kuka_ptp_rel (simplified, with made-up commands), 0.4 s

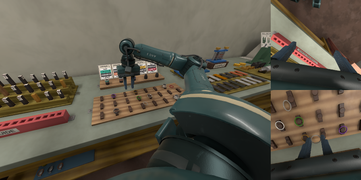R joints 98 72 -81 107 -82 105 -113, 408 -361 54, 0 0 -100, 51 86 0, 28. L joints 142 37 -116 91 130 -98 47, 427 196 207, 0 0 -100, 0 100 0, 110. Torso joints 333. Base. Head -48 35. Camera 89 -65 333, 55 -60 -57, -74 -67 0

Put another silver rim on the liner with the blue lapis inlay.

R: PTP_REL {A1 0.96, A2 -3.50, A3 -0.85, A4 -19.90, A5 -4.69, A6 1.49, A7 -16.95}
R: GRIP(25.3)
L: PTP_REL {A1 0.01, A2 -0.04, A3 0.02, A4 -0.10, A5 0.02, A6 -0.06, A7 -0.03}
